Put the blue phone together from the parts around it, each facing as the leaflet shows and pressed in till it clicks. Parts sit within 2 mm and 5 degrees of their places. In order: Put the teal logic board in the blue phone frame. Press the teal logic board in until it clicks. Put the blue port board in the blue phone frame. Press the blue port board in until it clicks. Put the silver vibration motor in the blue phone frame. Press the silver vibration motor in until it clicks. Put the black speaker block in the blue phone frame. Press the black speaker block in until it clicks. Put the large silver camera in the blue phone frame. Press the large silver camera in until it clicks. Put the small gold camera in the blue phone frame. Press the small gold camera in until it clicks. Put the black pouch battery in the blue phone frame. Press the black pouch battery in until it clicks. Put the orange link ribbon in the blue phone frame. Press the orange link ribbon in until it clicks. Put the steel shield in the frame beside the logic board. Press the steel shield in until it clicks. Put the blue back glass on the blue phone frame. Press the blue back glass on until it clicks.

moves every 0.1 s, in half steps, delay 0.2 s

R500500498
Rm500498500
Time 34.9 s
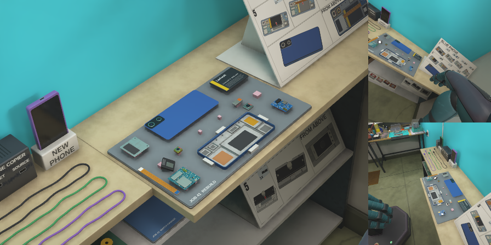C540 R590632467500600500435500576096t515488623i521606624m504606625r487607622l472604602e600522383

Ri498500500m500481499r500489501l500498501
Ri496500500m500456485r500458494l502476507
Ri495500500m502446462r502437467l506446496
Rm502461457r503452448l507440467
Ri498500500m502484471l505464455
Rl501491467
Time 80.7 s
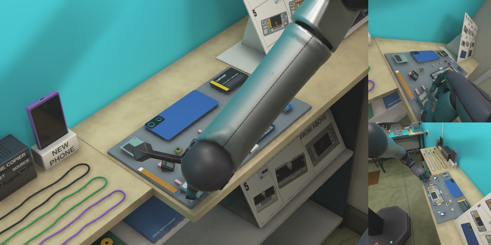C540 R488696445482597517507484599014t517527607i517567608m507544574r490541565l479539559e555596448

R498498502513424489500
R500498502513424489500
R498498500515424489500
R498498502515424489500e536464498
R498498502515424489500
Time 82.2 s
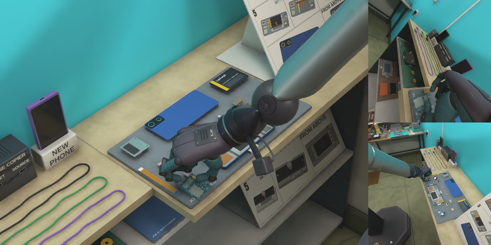C540 R486697447479596517406484470014t517527607i518567608m507544574r490541566l478539559e587591450

R496496506517426489500e522598497
R494498502515426489500
R496494502515430489500
R498498500510452492500
R500498498506476496500
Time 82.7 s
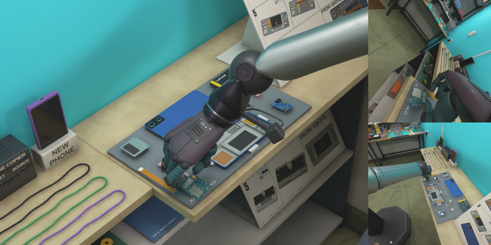C540 R485696449477596518432497427014t517527607i518567608m507544574r490541566l478539559e593611450

hold
hold
R500500498
hold
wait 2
R498498498
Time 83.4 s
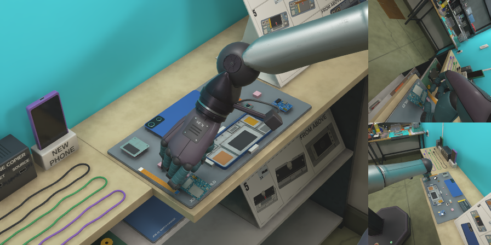C540 R485696449477596518440501420014t517527607i518567608m507544574r490541566l478539559e591612450

hold
hold
R502500498
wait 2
R502506494497498490500
R503512490495498482500
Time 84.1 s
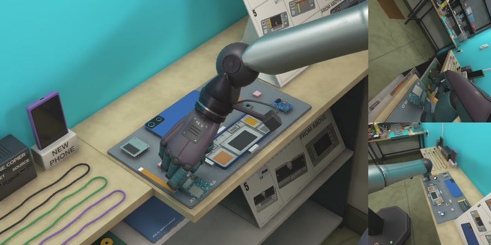C540 R485696448477596518440501420014t517527607i518567608m507544574r490541566l478539559e591612450

R502516492
R502514496498500492500
R502510500
R502506498
hold
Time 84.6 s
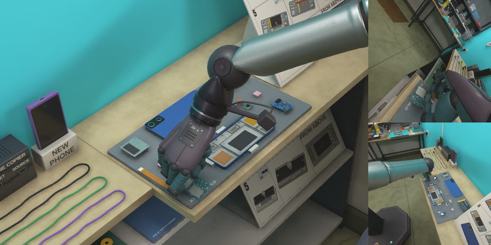C540 R485699447485598516441504419014t517527607i518567608m507544574r490541566l478539559e586611451

R500500498
hold
hold
hold
hold
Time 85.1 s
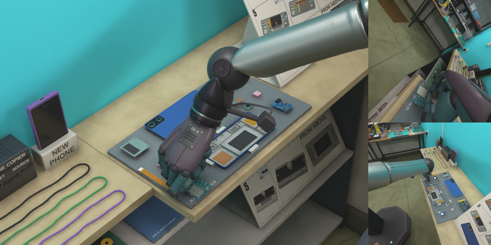C540 R485700447485598516441504419014t517527607i518567608m507544574r490541566l478539559e585611451

hold
R502498498
hold
hold
Rt500505500i500495500
hold
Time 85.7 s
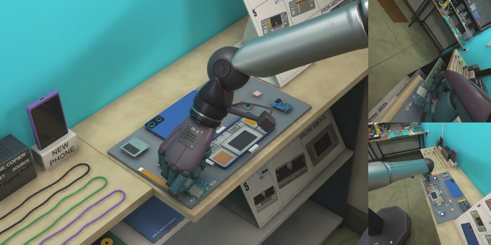C540 R485700447485598516441504419014t517527607i518567608m507544574r490541566l478539559e586611451

Ri500495500
Rt500499499i500499499
Rt500500498i500498498m500500498r500500498l501500499
Rm500500497r500500497l501500497
R502498500t500501500i500498500m500500497r500500497
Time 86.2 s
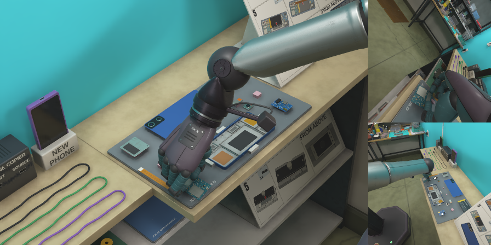C540 R485700447485598516441504419009t517529606i518563607m507544573r490541565l479539559e586611451

R502494498m500500497r500500497
R502492498t500504501i500496501m500500503r500500503l500500503
Rt500504501
Rt500504500i500496500
Rt500503500i500495500
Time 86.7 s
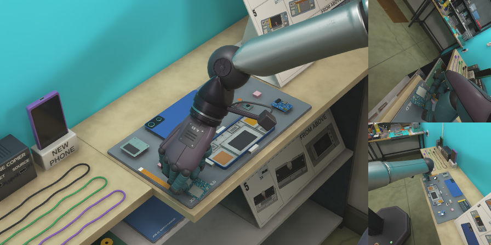C540 R485699447485598516441504419004t517533607i518559608m507543573r490540565l479539559e586611451

Rt500503499
Rt500499500i500495500
Rt500499499i500499499
Rt500500499l500500499
Rt500498500i499504500
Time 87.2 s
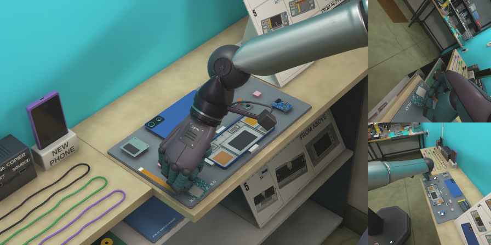C540 R485699447485598516441504419000t517535606i519553607m507543574r490541566l479539560e586610451

Rt500494501i498510501
Rt500492501i498512501l500500501
Ri499509500
hold
hold
hold
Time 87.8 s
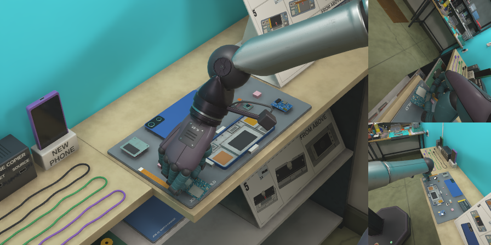C540 R485699447485598516441504419013t517527606i517566608m507544574r490540566l478539560e586610451

R500494498
R500482498
R500472504498500496500
R499472520487500489500
R498480534479500481500
R496488540475500477500
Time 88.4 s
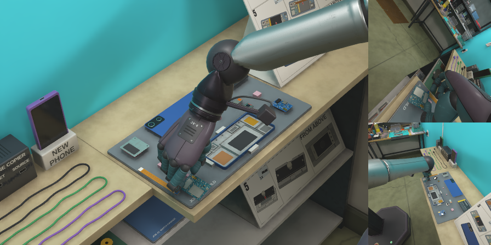C540 R485695448487598513441503419014t517527607i517567608m507544574r490540566l478539560e585608451

R496494534479500479500
R497496520
hold
hold
R502498498500500500500
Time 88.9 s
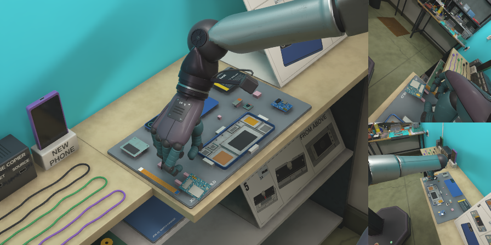C540 R485694454500600500441500419014t517527607i517567608m507544574r490540566l478539560e575610452

hold
R504500492502500504500t500501500i500499500
R513500473513498513500t500503499i500497499m500500498r500500498l500500498
R520504455521496521500t500501500i500499500m499500500r499500500l501500500
R523514449525494525500t500502499i500498499m500500499r500500499l501500499e572498494
R518520455521494521500t500499500i500499500m500500501r500500501l500500501
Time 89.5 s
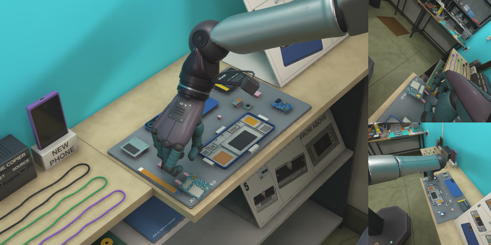C540 R486694452495600504442501419011t517529606i517565607m507544573r490540565l478539559e581609452

R511516473513496513500t500501500i500498500m500500499r500500499l500500499
Ri500498500m500500498r500500497l500500498
R502500496i500500501m500500501r500500501l500500501
Ri500501500l500500501
Ri500501500r500500502
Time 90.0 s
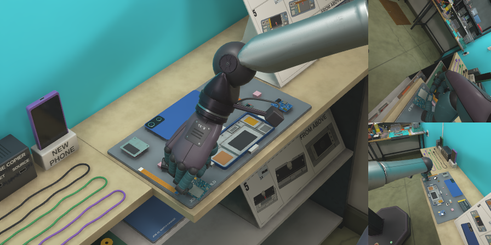C540 R488697446484597515444504417009t517530606i518563607m506543572r490540564l479539558e589609451

R500500496
R501508490498500502500t500499500
R501514486
R499516490
R498514496
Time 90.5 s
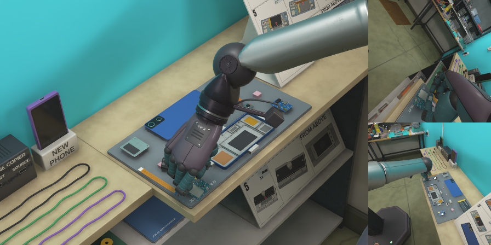C540 R488698445483597515444503417010t517530606i518565608m506543574r490540566l478539559e589610451

R498510500
R500506500
hold
hold
hold
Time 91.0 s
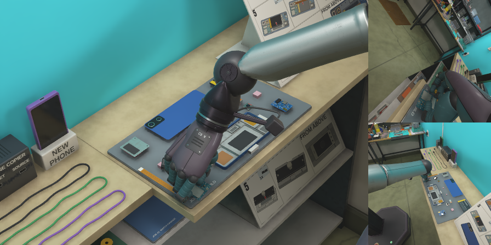C540 R488701444483597514444502417010t517529606i518565608m506543574r490540566l478539559e588612451

Rt500505500i500495500
hold
Ri500495500
hold
Rt500501500i500501500
Rt500501500i500501500
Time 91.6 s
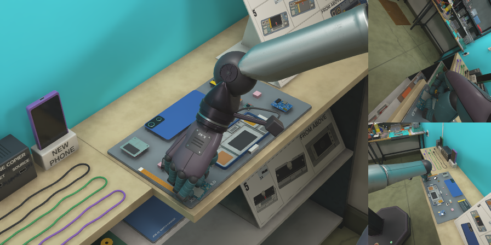C540 R488701444483597514444502417003t517534606i518560608m506543574r490540566l478539559e588612451

Rt501498500i501497499m500500499r500500499
Rt501499500m500500497r500500497l501500498
Rt500499499i500496499
Rt500501499m500500497r500500497l501500497
Ri500498500m500500497
R502496498t500501500r500501498l500501498
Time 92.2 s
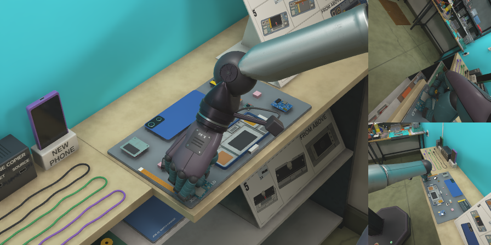C540 R488701444483597514444502417001t518534605i519556607m507543571r490540563l479539557e588612451

R502492498t500504501i501496501m500500505r500500504l500500503
R502488498
R500486498t500504501i500496500
R500484498t500503501l500500501
R500486498t500504500i500499500
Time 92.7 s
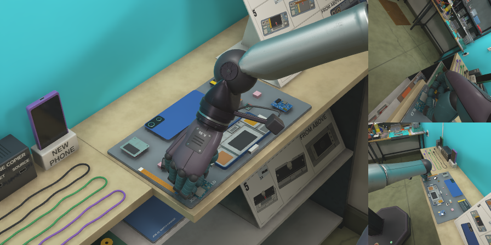C540 R488699444483597514444502417000t518539606i519552608m507543574r490540566l479539559e589611451

R502490498t500502500
Rt500502498i501497498m500500499r500500499l500500499
Rm500500497r500500497l500500498
Rl501500497
Rm500500497r500500497
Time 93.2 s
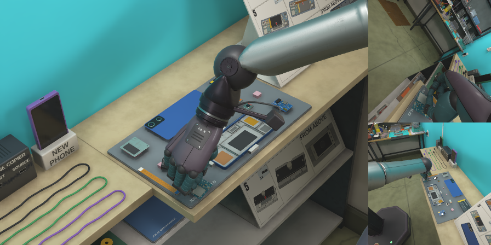C540 R488697444483597514444502417000t518540606i520551608m507543573r490540565l479539558e589610451

Ri500498499m500500498
Rt500497501i499503500m499500500r499500500l500500501
Rt500491500i499511500m500500503r500500502l500500502
Rt500489500i498514500m500500502r500501503l500500503
Rt500491500i498511500m500500502r500500502l500500502
Rm500500502r500500502
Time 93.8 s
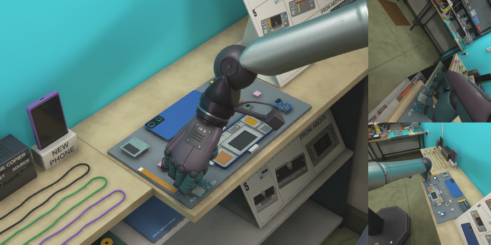C540 R488698444483597514444502417002t517534606i519558608m506543572r490540564l479539558e589610451

hold
hold
R500494500
R500482500
R500472504498500498500
R499472518489500487500
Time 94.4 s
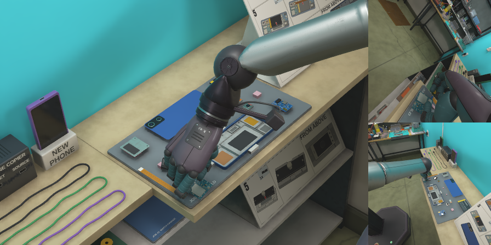C540 R488697444483597514444502417013t518528606i517566608m506543574r490540566l479539559e589609451

R496478532481500477500
R492488538477500473500
R492494534479500477500
R497496520
hold
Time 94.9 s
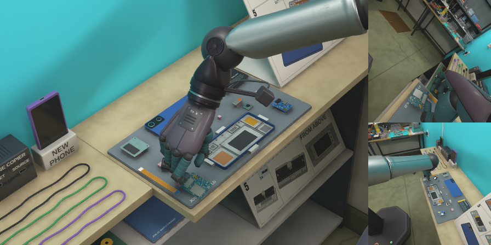C540 R487693450496600504444500417013t518528606i517566608m506543574r490540566l479539559e579608452

hold
hold
hold
R507502480517502513500t500501500i500499500e542496498
R512506463529502527500t500503499i500498499m500500498r500500498l500500499
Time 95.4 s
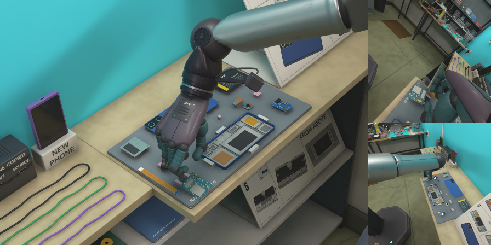C540 R487692451500600500444500417013t518528606i517566608m506543574r490540566l479539559e578608452

R514516461529502529500t500501500m500500499r500500499l501500500
R511528473521500519500t500502499i500498499m500500498r500500498l500500499
R503526488510500509500m500500497r500500497l500500498
Rt500499501i500501501m500500501r500500501l500500501
Rt500501500i500499500m500500501r500500501l500500501
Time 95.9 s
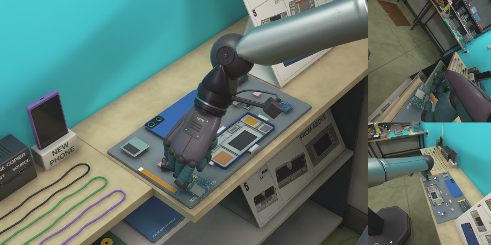C540 R489696446485598516443505418009t518530606i518564607m506543572r490540564l479539558e588608451

Rt500499501i500500501m500500503r500500502l500500502
hold
R502500498r500500501
R502506492498500500500
R503512488494498502500
R501516490
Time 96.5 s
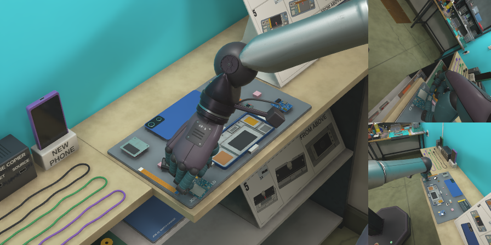C540 R489697446484597517443505418010t518529607i518564608m507543574r490540566l478539560e589608451

R500516496
R498512500500500500500
hold
R500502498
hold
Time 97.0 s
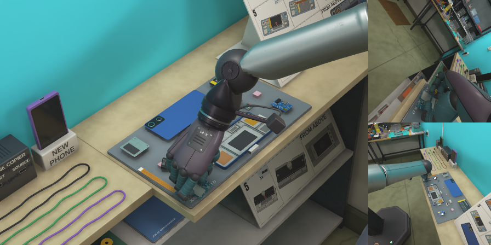C540 R488701445483598514444503417010t518529607i518564608m507543574r490540566l478539560e588612451

R502500498
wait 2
Rt500505500i501495500
hold
Ri500495500
Rt500500499i500498499m500500499
Rt500501498i500497498m500500497r500500498l501500498
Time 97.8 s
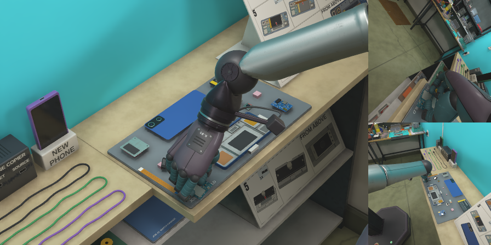C540 R489701445483598514444503417006t517531607i518562609m507543574r490540566l478539560e589612451

Rt501503498i501496498r500500497l501500497
R500498498m500500497
R502494498t500503499m500500497r500500497l500500498
R502490498
R502486498
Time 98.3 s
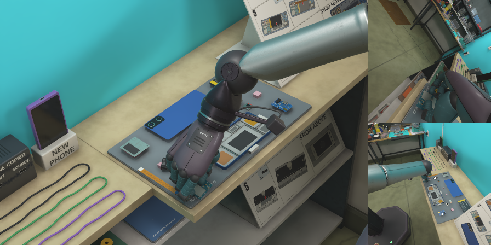C540 R488701445483598514444503417007t518531607i518561608m507543570r490540563l479539557e588611451

R500484498i500497498m500500499r499501499l500501499
R500484498
R500488498
hold
hold
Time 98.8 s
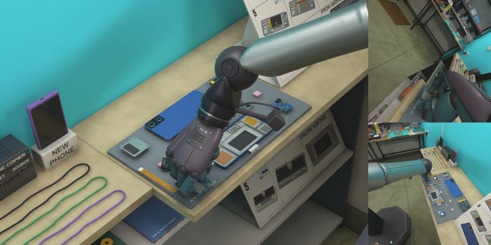C540 R488698445483598514444503417007t518531607i518561608m507543568r490541561l478540555e589609451

hold
R506486506498502498500
R513476517496504496500
R526476539492508490500e510498499
R537486556487512487500e508504500
R543496568483514483500
